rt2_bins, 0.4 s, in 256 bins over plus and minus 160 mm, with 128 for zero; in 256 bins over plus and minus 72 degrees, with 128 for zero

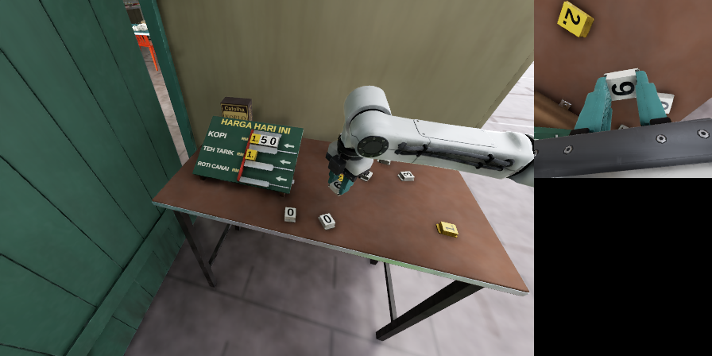R 618 -301 77, 6 -12 -99, -95 30 -10, 31. Base. Head -49 43. Camera 497 133 477, 48 -55 -68, -75 -66 0

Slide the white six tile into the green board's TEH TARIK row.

0 207 149 151 119 100 77 198 128 128 128 128 128
